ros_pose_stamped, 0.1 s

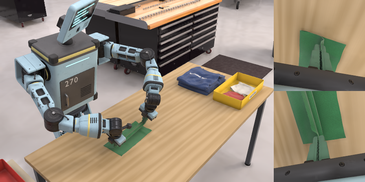R 464 -57 59, -32 26 -91, 94 1 -33, 2. L 445 208 62, -36 0 -93, 93 1 -36, 2. Base. Camera 1406 -871 1138, -59 63 -51, 74 68 -2
right_pose: {position: {x: 0.4639, y: -0.0567, z: 0.0592}, orientation: {x: -0.702, y: -0.681, z: 0.028, w: 0.209}}
right_gripper: {position: 0.0019}
left_pose: {position: {x: 0.4454, y: 0.2081, z: 0.0621}, orientation: {x: -0.692, y: -0.698, z: 0.130, w: 0.130}}
left_gripper: {position: 0.0020}
base: {forward: 0.0000, left: 0.0000, turn_left: 0.000}

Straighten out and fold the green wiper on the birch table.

right_pose: {position: {x: 0.4771, y: -0.0589, z: 0.0441}, orientation: {x: -0.703, y: -0.676, z: 0.048, w: 0.214}}
right_gripper: {position: 0.0004}
left_pose: {position: {x: 0.4564, y: 0.2108, z: 0.0449}, orientation: {x: -0.691, y: -0.692, z: 0.142, w: 0.154}}
left_gripper: {position: 0.0000}
base: {forward: -0.0001, left: 0.0002, turn_left: 0.000}
